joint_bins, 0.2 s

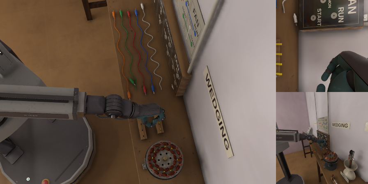R joints -40 81 7 -7 -24 -48, 570 397 166, 69 -11 -71, 21 98 5, 0, tips 18 36 104, 19 59 104, 7 36 87, -9 31 79, -18 32 70. Torso joints 691. Base. Camera 694 116 1342, -22 27 -94, 77 64 0

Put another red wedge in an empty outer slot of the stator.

109 122 127 43 115 231 1 128 128 128 128 128 128 128 128 128 128 128 128 128 128 128 128 128 128 128
